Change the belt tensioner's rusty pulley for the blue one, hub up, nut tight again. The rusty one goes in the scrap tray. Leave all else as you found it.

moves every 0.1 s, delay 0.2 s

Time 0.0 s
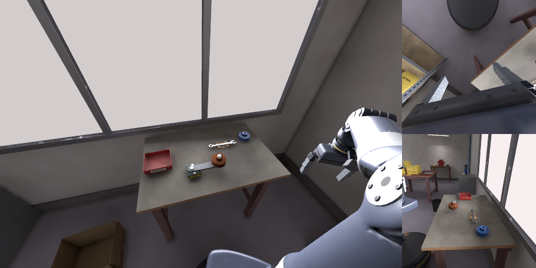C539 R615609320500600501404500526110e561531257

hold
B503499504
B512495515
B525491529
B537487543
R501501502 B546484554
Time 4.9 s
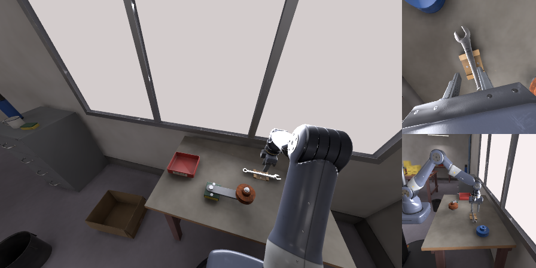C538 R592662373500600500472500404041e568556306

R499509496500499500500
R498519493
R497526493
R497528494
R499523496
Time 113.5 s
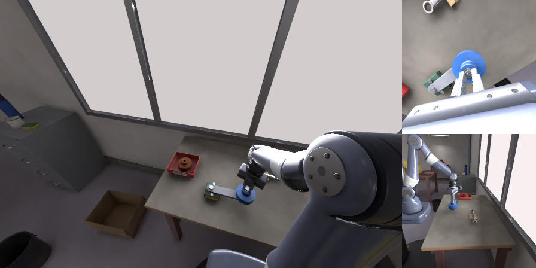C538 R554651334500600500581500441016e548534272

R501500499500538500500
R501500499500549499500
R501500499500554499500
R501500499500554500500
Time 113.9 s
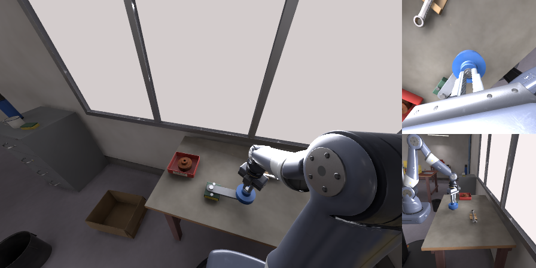C538 R554651334500600500548500412016e548534273

R501500499500555500500
R501500499500554499500
R501500498500554499500
R501500498500554499500
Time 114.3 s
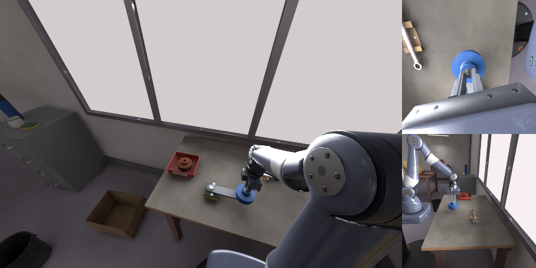C538 R554651334500600500470500405016e548534272

R501500498499554500500
R501500498499554500500
R501500498500554500500
R501500498500554499500
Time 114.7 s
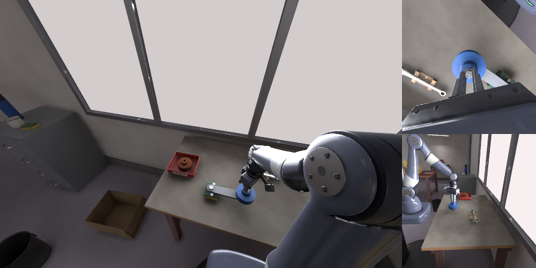C538 R554651334500600500410500456016e548534273

R500500498499554499500
R500500498499554500500
R500500498500553500500
R500500498500554500500
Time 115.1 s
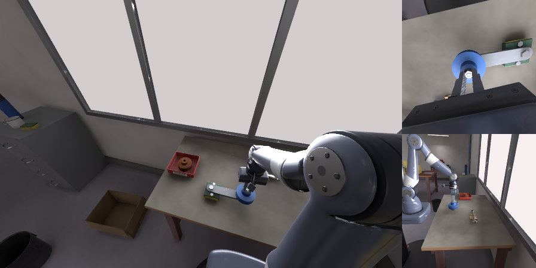C538 R554651334500600500406500535016e548534273

R500500498500554500500
R500500498500553500500
R500500498500554500500
R500500499500554500500
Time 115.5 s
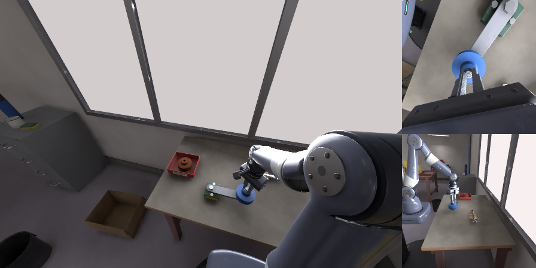C538 R554651334500600500459499591016e548534272

R500500499499553500500
R500500499500554500500
R500500499500554499500
R500500499500551500500
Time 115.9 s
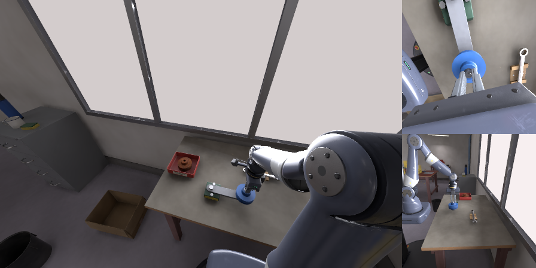C538 R554651334500600500538500592016e548534272

R500500499500541500500
R500500499500529500500
R500500499500515500500
hold
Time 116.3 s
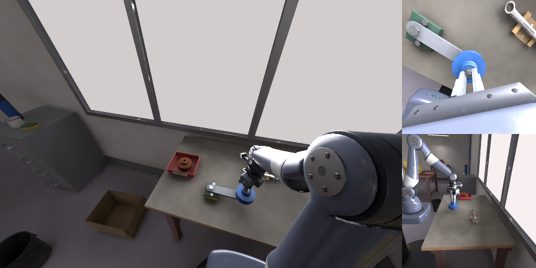C538 R554651334500600500588500548016e548534272

R500500499500501500500
hold
hold
R500500499500500500511
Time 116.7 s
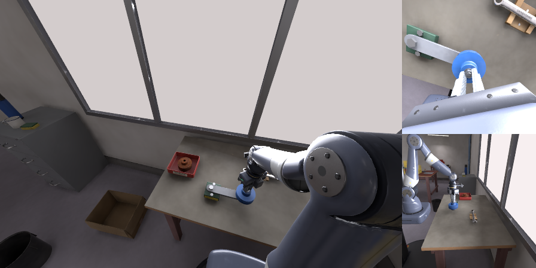C538 R554651334500600501592500540016e548534272

hold
hold
R501499500
R501499500500497500500
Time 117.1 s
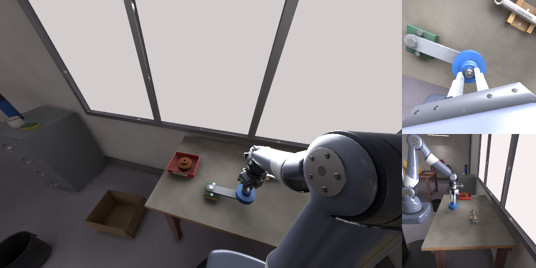C538 R554651334500600500592500540027e548534272

R501499500500488500500
R500500499500477500500
R500500499500464500500
R500499500500454500500
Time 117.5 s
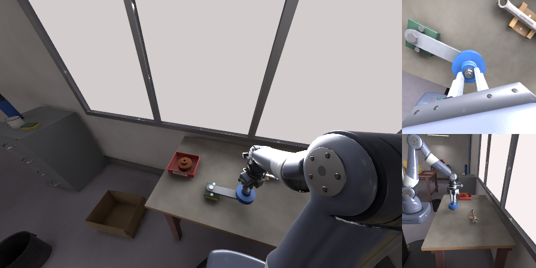C538 R554651334500600500583500556027e548534272

R501499500500450501500
R501500499500450501500
R500500499500449500500
R500500499500449500500
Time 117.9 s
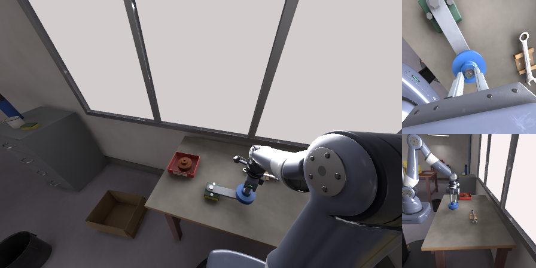C538 R555651334500600500526500597027e548534272

R500499500500450500500
R501500500500449500500
R500500500500450501500
R500500499500449501500
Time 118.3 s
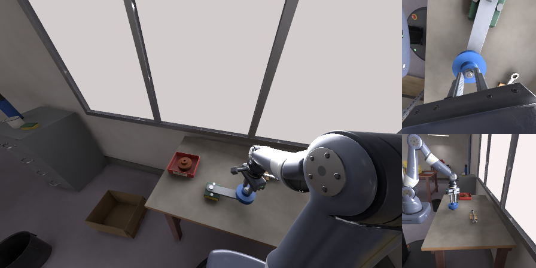C538 R554651334500600500452500588027e548534273

R501499499500449500500
R501499499500449500500
R500500500500449500500
R500500500500449500500
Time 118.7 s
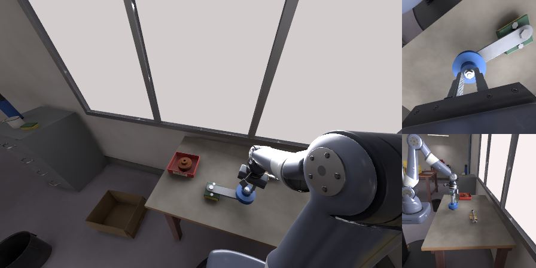C538 R554651334500600500405500531027e548534273

R500500499500449500500
R501499499500449500500
R501499499500449500500
R501500500500450501500
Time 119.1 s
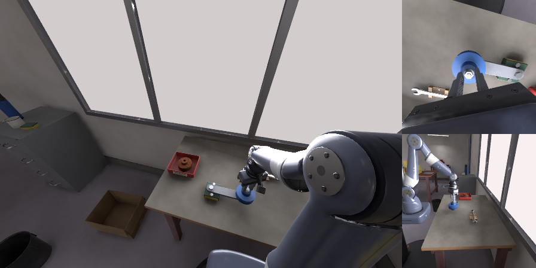C538 R554651334500600500410500456027e548534273

R500500500500449501500
R500500500500451500500
R500499499500460500500
R500499499500472500500
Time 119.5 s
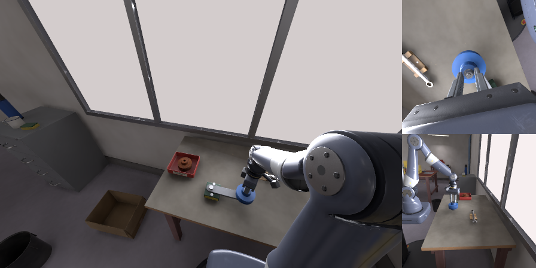C538 R554651334500600500464500407027e548534273

R501499500500486500500
R501500500
hold
R500500499500500500473
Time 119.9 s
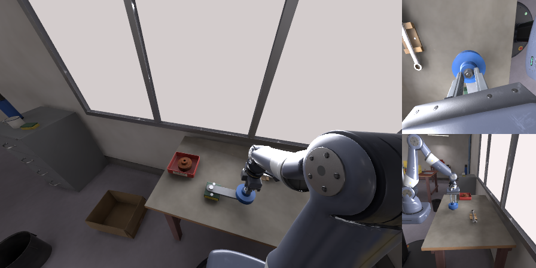C538 R554651334500600500489500401027e548534273

hold
hold
hold
hold
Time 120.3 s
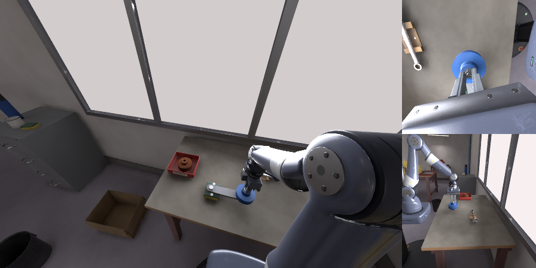C538 R554651334500600500489500401017e548534273

R500499499500507500500
R500499499500518500500
R500499499500532500500
R500500499500544500500
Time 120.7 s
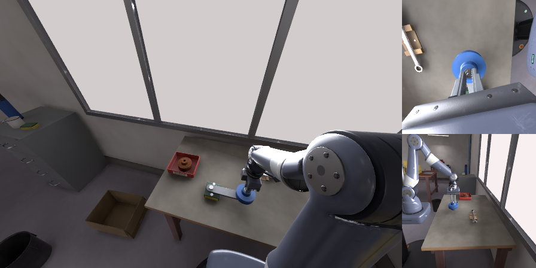C538 R554651334500600500477500403016e548534273

R500500499500551500500
R500500499500553500500
R500500499500554499500
R500500499500553499500
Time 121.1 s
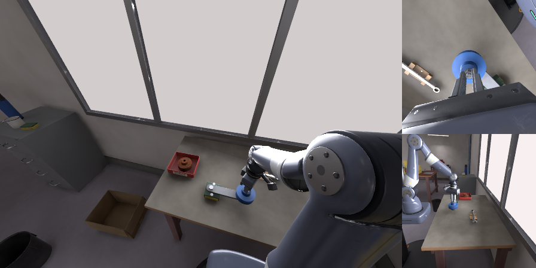C538 R554651334500600500419500442016e548534273

R500500499500554500500
R500500499500554500500
R500500499500553500500
R500500499500553500500
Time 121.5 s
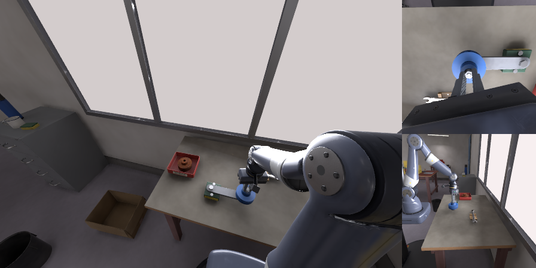C538 R554652334500600500402500517016e548534273

R500500499500553500500
R500500499500554500500
R500500499500554499500
R501500499500553499500
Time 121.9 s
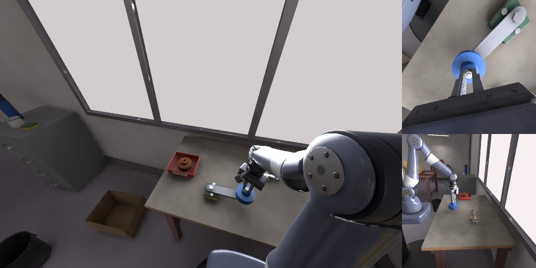C538 R554652334499600500444500583016e548534273

R501500499500547500500
R500499499500536500500
R500499499500522500500
R500499499500509500500
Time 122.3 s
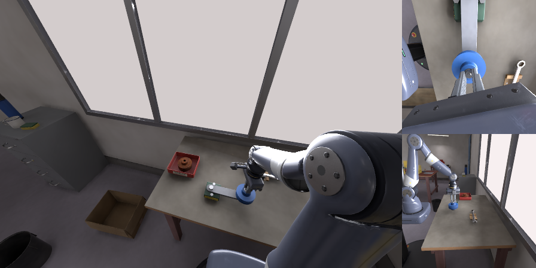C538 R554652334500600500509500600016e548534273

hold
hold
R501499499500506500500
R501499499500513500500
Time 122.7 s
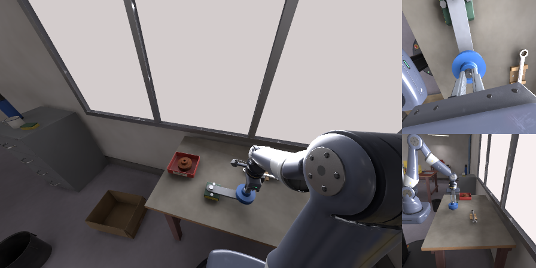C538 R554652334500600500517500599016e548534273

R501499499500516500500
R500499499500516500500
R500499499500516500500
R500499499500516500500
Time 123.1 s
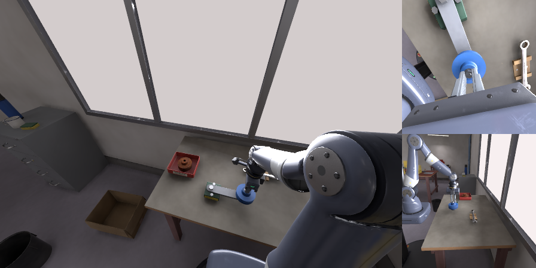C538 R554652334500600501537500593016e548534273

R501499499500516500500
R501499499500515500500
R501499499500515500500
R501499499500516500500
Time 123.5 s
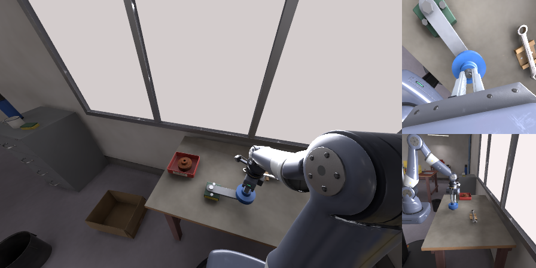C538 R554652334500600501558500581016e548534273

R500499499500516500500
R500499499500516500500
R500500499500499500500
hold
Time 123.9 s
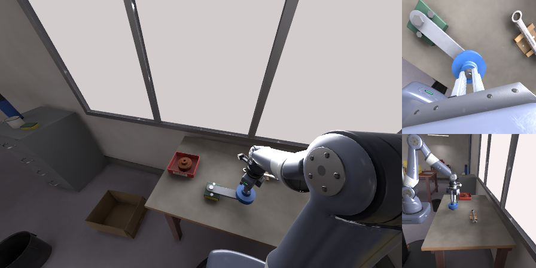C538 R554652334500600501575500566016e548534273

hold
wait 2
R500500499500498500514
hold
hold
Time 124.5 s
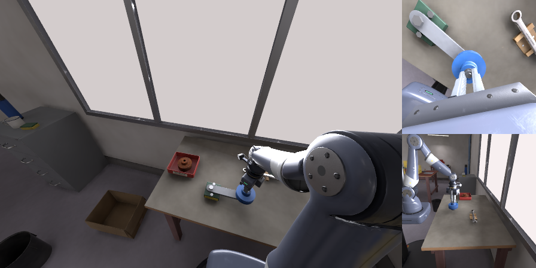C538 R554652334500600501572499570016e548534273

R501499500
hold
hold
R500490500
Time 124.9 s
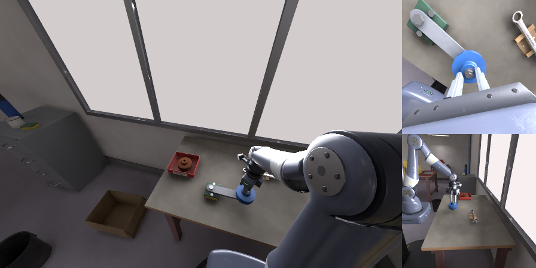C538 R554652334500600501571500571030e548534273

R501481501500497500500
R506481504499484500500
R511488509499471500500
R513496512500464501500
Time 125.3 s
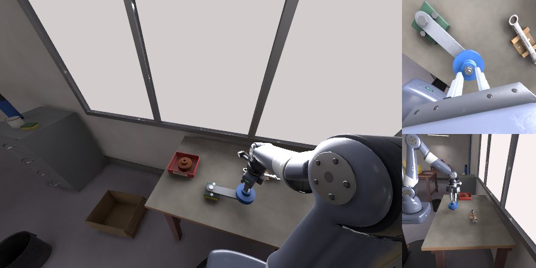C538 R555646335500600500563500578030e548533270

R514501513500460501503
R515504513500459500500
R515505514500459500500
R515506514500459500500
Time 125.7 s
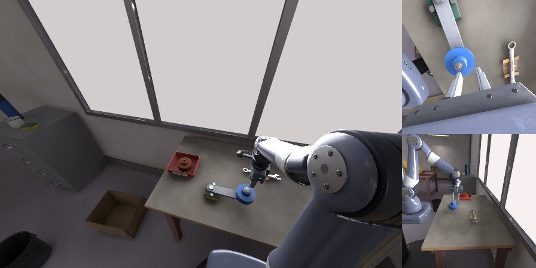C538 R561646341500600500511500599033e550535275

R514507513500460500500
R514508513500460500500
R514508513500459500500
R515507513500459500500
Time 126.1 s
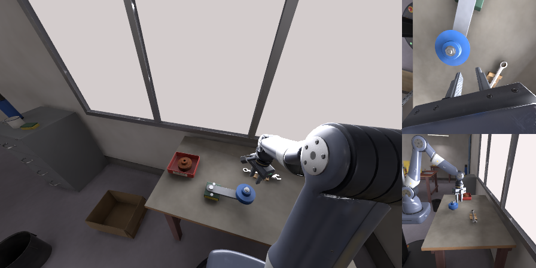C538 R567649347500600499452501588033e553537282

R515507513501460500503
R514507514501459501500
R514507513500459500500
R514507513500460500500
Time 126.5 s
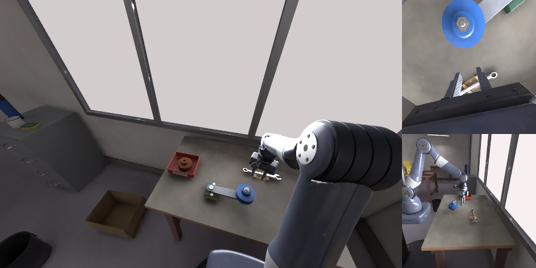C538 R574652353500600500410500544036e556541288

R514508513500459500500
R514508513500459500500
R514507513500460500503
R514507513501460500500
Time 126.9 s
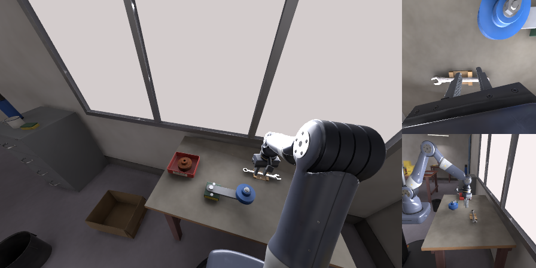C538 R580656359500600499401500485036e560545295

R514507513501460500500
R514507513500460500500
R515507513500460500500
R513507512500463500500
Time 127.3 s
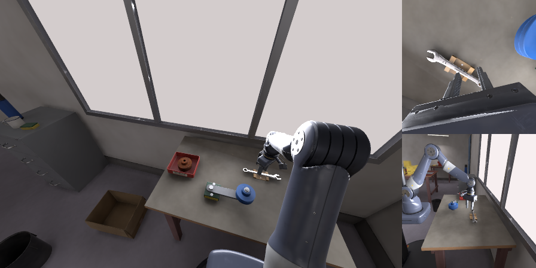C538 R586659365500600500427500431039e563550300

R511505510500468500500
R508504507500475500500
R506502504501484500500
R503500502501492500500
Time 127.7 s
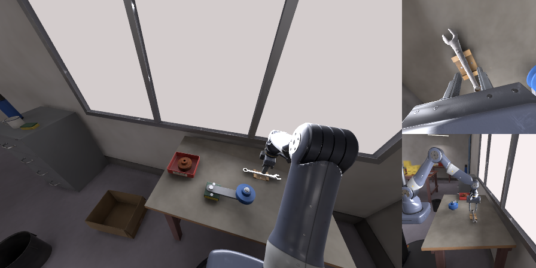C538 R590662369500600499467500405039e566554304

hold
hold
hold
hold
R500509499500501500500
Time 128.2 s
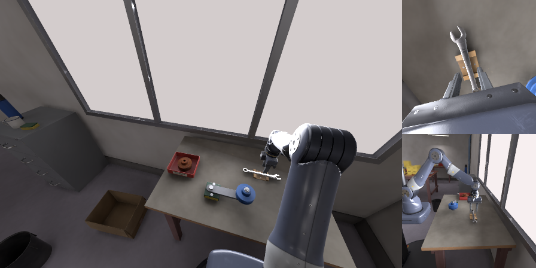C538 R591662370500600500474500403039e567554305

R501519500
R501527500500502500500
R501527500
R501522499
R500513500
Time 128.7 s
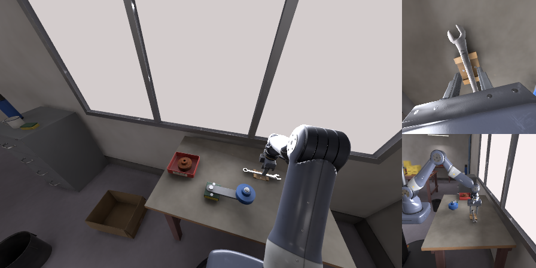C538 R591671370500600500472500404039e569559309

R500506500
hold
hold
R500499499500500500461
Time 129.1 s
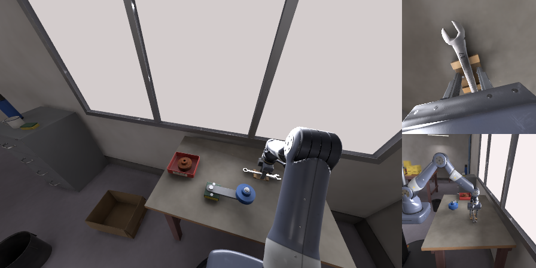C538 R591677371500600500472500404039e569561311

hold
hold
hold
hold
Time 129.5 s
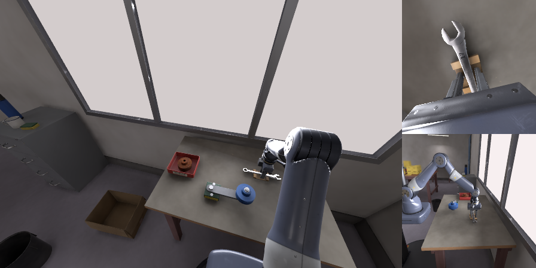C538 R592677371500600500472500404021e569561311

hold
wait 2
R499489498
R496478496
R486471490500499500500
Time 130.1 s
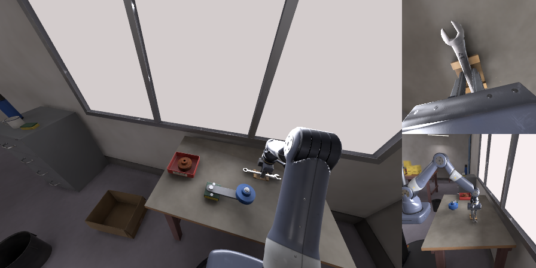C538 R591675371500600500472500404017e569560310

R474470483500497500500
R465472477500496500500
R460477474500495500500
R458480473500495501500
